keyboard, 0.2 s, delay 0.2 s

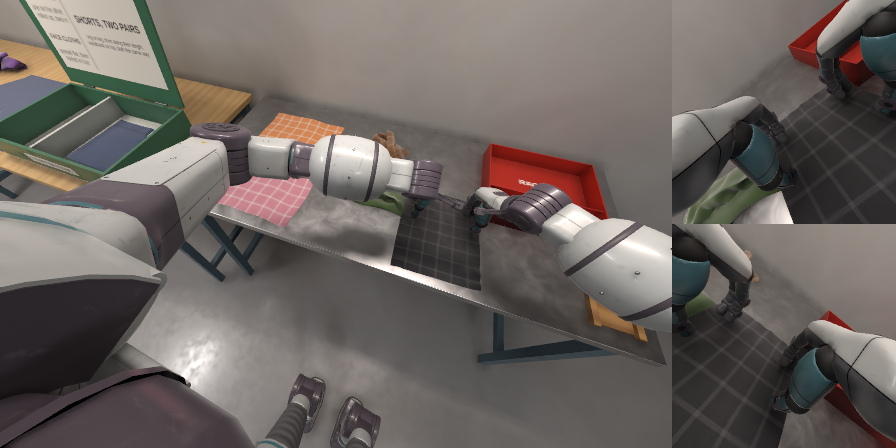R 427 629 417, 0 100 1, 20 -1 98, 51, tips 21 23 154, 30 93 155, 6 94 154. L 270 629 474, 1 100 1, -46 1 -89, 50, tips 22 -23 153, 30 -93 155, 6 -93 155. Base. Head 24 57. Camera 670, 0 84 54, 100 0 0

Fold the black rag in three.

R> f7 x1 L> f6 x1
